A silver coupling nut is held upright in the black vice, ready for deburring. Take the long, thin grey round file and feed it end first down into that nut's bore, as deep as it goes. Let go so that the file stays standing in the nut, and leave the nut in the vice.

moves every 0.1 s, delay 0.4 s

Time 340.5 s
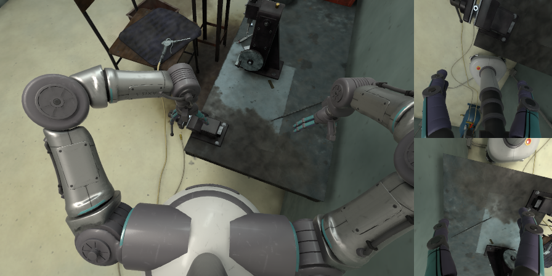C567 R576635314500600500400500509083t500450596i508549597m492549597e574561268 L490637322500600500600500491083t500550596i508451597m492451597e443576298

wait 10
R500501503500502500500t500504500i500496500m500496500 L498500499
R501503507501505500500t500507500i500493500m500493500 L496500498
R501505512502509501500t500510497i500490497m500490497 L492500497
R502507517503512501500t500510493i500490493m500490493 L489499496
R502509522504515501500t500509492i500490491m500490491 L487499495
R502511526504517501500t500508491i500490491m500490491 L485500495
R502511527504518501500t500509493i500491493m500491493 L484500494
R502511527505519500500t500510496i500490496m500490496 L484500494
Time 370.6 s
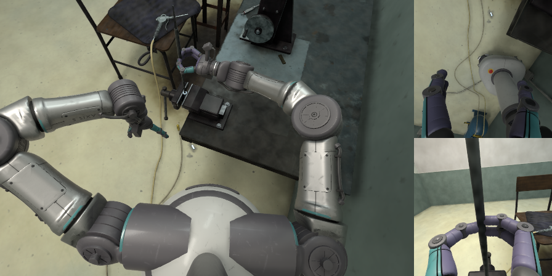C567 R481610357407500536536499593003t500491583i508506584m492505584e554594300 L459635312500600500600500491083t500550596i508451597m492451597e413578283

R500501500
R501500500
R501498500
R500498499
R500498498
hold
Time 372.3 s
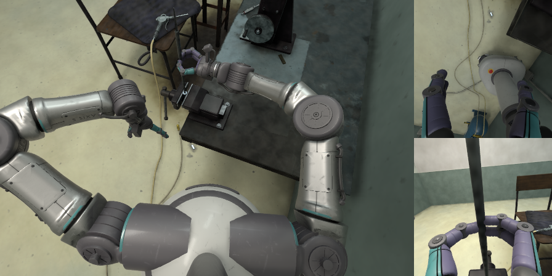C567 R477612353406500535535500594003t500491583i508506584m492505584e551595298 L455636309500600500600500492083t500550596i508451597m492451597e410580280

R498506499500500499500
R498507499500500498500
R498508500500500498500
R499508500
R499507500500500499500
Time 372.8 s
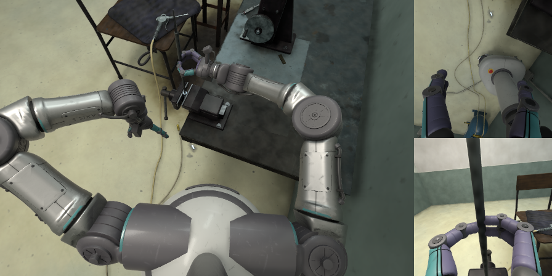C567 R476613353406500535535500594003t500491583i508506584m492505584e551596298 L455636309500600500600500492083t500550596i508451597m492451597e410580280

R500506500
R500504499
R500503499
R500503500
hold
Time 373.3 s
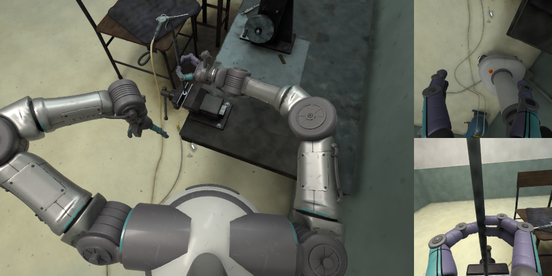C567 R475618353406503535535499594003t500491583i508506584m492505584e550598298 L455636309500600500600500492083t500550596i508451597m492451597e410580280

hold
R501502500
R501502501500500501500
R501501501
R501501500499500501500
R501501500
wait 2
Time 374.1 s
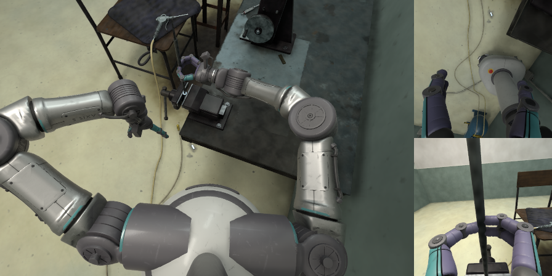C567 R476618354406502535535498594003t500491583i508506584m492505584e550599299 L455636309500600500600500492083t500550596i508451597m492451597e410580280

Rt500510493i500491494m500491493
Rt500504498i500497498m500496498
Rt500499500i500499500m500499500
Ri500501500m500501500
hold
Rt500500499i500501499m500501499
Rt500497499i500503499m500502499
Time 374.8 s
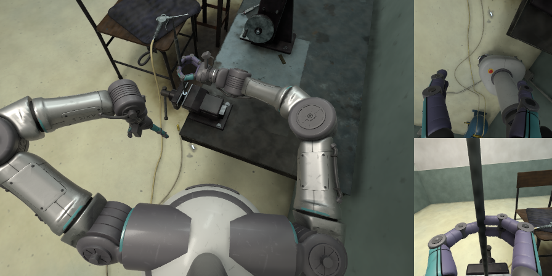C567 R476618354406501535535499594005t500490584i508506584m492506584e550599299 L455636309500600500600500492083t500550596i508451597m492451597e410580280

Rt500493500i500508500m500508500
Rt500492501i500508500m500509500
Rt500496501i500506501m500507501
hold
Rt500501500
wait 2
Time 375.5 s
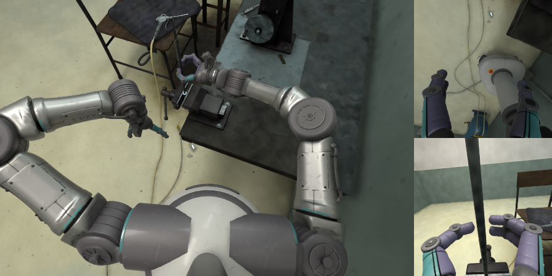C567 R476618354406502535535500594018t500484583i508513584m492513584e550599299 L455636309500600500600500492083t500550596i508451597m492451597e410580280

hold
hold
R500499500
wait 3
R504499498t500497500i500504500m500503500
R509499496t500493501i500507500m500507500
R518497493t500490500i500510500m500510500
R526496490t500489502i500510502m500511502
R533495487t500490502i500509503m500509503
